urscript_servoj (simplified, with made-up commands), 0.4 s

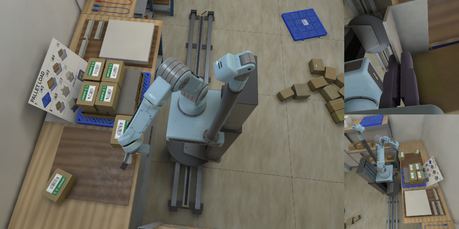R joints -61 21 -7 117 -16 47 135, 323 347 245, 10 -1 -100, 100 1 10, 2. Torso joints 591. Base. Camera 109 619 1391, 4 -39 -92, -99 -12 0
servoj([-1.0565, 0.3640, -0.1179, 2.0374, -0.2831, 0.8122, 2.3521])
rq_move(248)
set_torso([0.591])
set_base([0.000, 0.000, 0.0000])

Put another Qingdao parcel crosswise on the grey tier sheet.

servoj([-0.8655, 0.2394, -0.1721, 2.2443, -0.2558, 0.6946, 2.1505])
rq_move(255)
